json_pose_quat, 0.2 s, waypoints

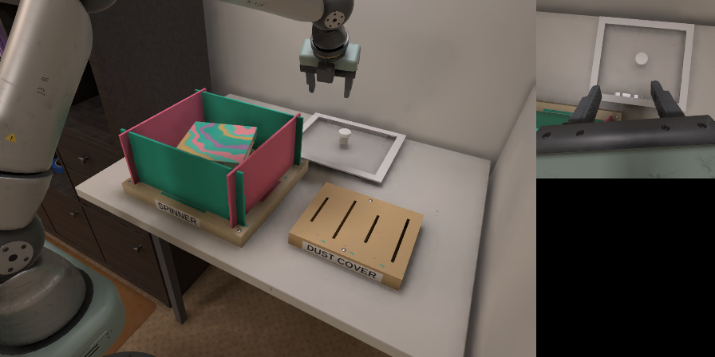R 648 -242 199, 51 11 -85, 20 -98 -1, 68. Base. Camera -55 -499 507, 69 40 -61, 51 -86 0
{"arm": {"position": [0.648, -0.242, 0.199], "rotation": [0.032, -0.958, -0.096, -0.268], "gripper": 0.068}, "base": [0.000, 0.000, 0.000]}

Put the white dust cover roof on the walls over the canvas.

{"arm": {"position": [0.690, -0.253, 0.189], "rotation": [0.036, -0.948, -0.117, -0.294], "gripper": 0.072}}
